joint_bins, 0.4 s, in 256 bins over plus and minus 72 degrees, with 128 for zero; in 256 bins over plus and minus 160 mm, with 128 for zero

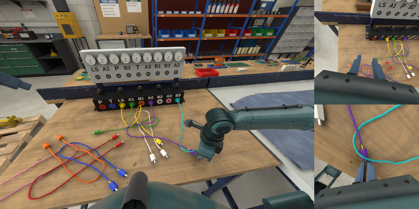R joints 88 65 -105 139 77 -81 25, 290 -222 19, -1 -1 -100, 78 -63 0, 6. L joints 141 78 -112 109 100 -80 16, 459 365 300, 53 -15 -83, -27 -96 0, 32. Torso joints 339. Base. Camera 114 -13 457, 77 -11 -63, -15 -99 0

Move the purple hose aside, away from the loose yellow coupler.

130 157 129 133 129 126 103 1 128 128 128 128 128 128 128 75 128 128 128 128
